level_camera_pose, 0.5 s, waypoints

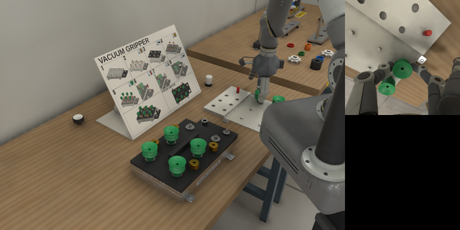R 355 670 1137, 0 100 0, 12 0 99, 40, tips 0 -33 176, 30 124 157, 0 30 179, -30 125 157. Base. Camera 1510, 0 56 83, 100 0 0
R589668534500600500512500599040t500500500i500500500m500500500r500500500 B500500500

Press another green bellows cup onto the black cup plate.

R585653531500600500513500599021t500526491i500486511m500463485r500486511
